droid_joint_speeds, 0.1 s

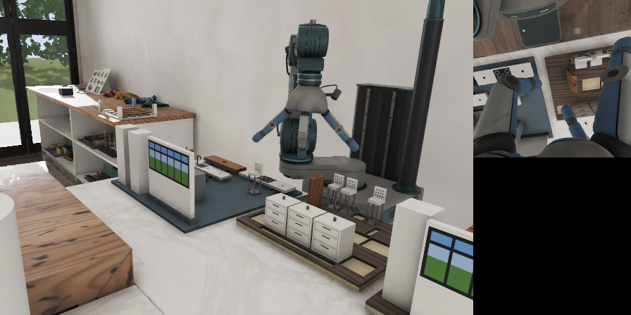R joints 38 -83 -12 105 3 87 6, 387 85 162, 1 0 -100, 82 58 1, 57, tips 0 -38 158, 124 0 138, 0 38 158, -124 0 138. Torso joints 595. Base. Camera 1131 688 404, -63 -73 -28, -76 65 3

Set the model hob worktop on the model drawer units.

[0.30, 0.17, -0.21, 0.22, -0.56, 0.01, 0.76, 0.64, 0.000, 0.000, 0.000, 0.000, 0.000, 0.000, 0.000, 0.000, 0.000, 0.000, 0.000, 0.000, 0.000, 0.000, 0.000, 0.00]
